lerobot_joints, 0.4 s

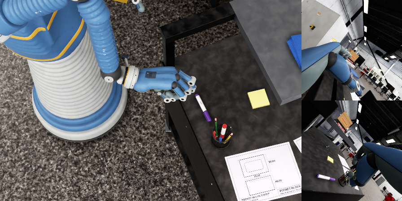R joints 132 -10 -9 125 -8 69 -1, 749 -276 1148, 63 -11 -77, 76 28 58, 21, tips 29 42 176, 31 106 178, 11 70 119, -18 65 106. L joints 147 -9 51 141 49 106 52, 566 -8 1434, 88 -48 -9, -48 -82 -31, 154, tips 26 17 196, 37 -167 199, 7 -168 200, -22 -169 194. Torso joints 421. Camera 941 -1048 2986, -16 36 -92, 96 29 -5
{"right_j1.pos": 131.8, "right_j2.pos": -10.0, "right_j3.pos": -9.3, "right_j4.pos": 125.0, "right_j5.pos": -7.5, "right_j6.pos": 69.0, "right_j7.pos": -0.7, "right_grip.pos": 13, "right_thumb_x.pos": 29.5, "right_thumb_y.pos": 41.5, "right_thumb_z.pos": 176.5, "right_index_x.pos": 31.0, "right_index_y.pos": 106.0, "right_index_z.pos": 177.7, "right_middle_x.pos": 10.7, "right_middle_y.pos": 70.1, "right_middle_z.pos": 118.8, "right_ring_x.pos": -18.0, "right_ring_y.pos": 64.5, "right_ring_z.pos": 105.5, "left_j1.pos": 146.7, "left_j2.pos": -9.2, "left_j3.pos": 51.3, "left_j4.pos": 140.6, "left_j5.pos": 49.4, "left_j6.pos": 106.3, "left_j7.pos": 51.5, "left_grip.pos": 100, "left_thumb_x.pos": 26.4, "left_thumb_y.pos": 17.3, "left_thumb_z.pos": 196.4, "left_index_x.pos": 37.1, "left_index_y.pos": -167.0, "left_index_z.pos": 198.5, "left_middle_x.pos": 7.0, "left_middle_y.pos": -167.6, "left_middle_z.pos": 199.6, "left_ring_x.pos": -22.1, "left_ring_y.pos": -168.6, "left_ring_z.pos": 193.7, "t1.pos": 420.9}

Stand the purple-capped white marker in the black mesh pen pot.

{"right_j1.pos": 128.1, "right_j2.pos": -11.6, "right_j3.pos": -2.2, "right_j4.pos": 113.4, "right_j5.pos": -3.4, "right_j6.pos": 47.1, "right_j7.pos": -18.4, "right_grip.pos": 14, "right_thumb_x.pos": 29.4, "right_thumb_y.pos": 41.8, "right_thumb_z.pos": 176.4, "right_index_x.pos": 31.0, "right_index_y.pos": 108.6, "right_index_z.pos": 178.1, "right_middle_x.pos": 10.7, "right_middle_y.pos": 70.1, "right_middle_z.pos": 120.0, "right_ring_x.pos": -18.0, "right_ring_y.pos": 64.5, "right_ring_z.pos": 106.9, "left_j1.pos": 146.8, "left_j2.pos": -9.2, "left_j3.pos": 51.3, "left_j4.pos": 140.6, "left_j5.pos": 49.3, "left_j6.pos": 106.2, "left_j7.pos": 51.5, "left_grip.pos": 100, "left_thumb_x.pos": 26.4, "left_thumb_y.pos": 17.3, "left_thumb_z.pos": 196.4, "left_index_x.pos": 37.1, "left_index_y.pos": -167.0, "left_index_z.pos": 198.5, "left_middle_x.pos": 7.0, "left_middle_y.pos": -167.6, "left_middle_z.pos": 199.6, "left_ring_x.pos": -22.1, "left_ring_y.pos": -168.6, "left_ring_z.pos": 193.7, "t1.pos": 420.5}
